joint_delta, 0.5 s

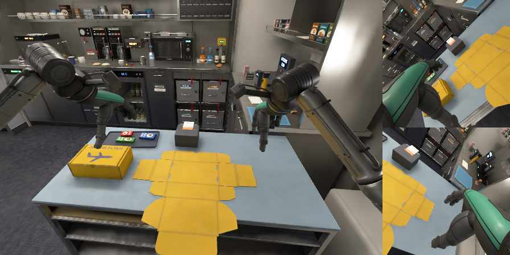R joints 60 16 -38 92 27 -97 34, 577 -79 289, 0 -2 -100, 100 7 0, 86, tips 15 -5 124, 24 95 126, 6 99 125, -10 41 66, -22 39 60. L joints 41 61 -14 118 61 -94 29, 462 305 327, -2 1 -100, -100 6 2, 96, tips 15 29 113, 21 -121 114, 4 -122 116, -13 -123 112, -28 -114 95. Torso joints 363. Base. Head 13 30. Camera 100 20 594, 83 19 -52, 22 -98 -1

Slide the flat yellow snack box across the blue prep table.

R411483377590510585369459t500523500i500483500m500478500r500500500l500500500 L534366349380466579290500t500488507i500521511m500520509r500520510l500513509
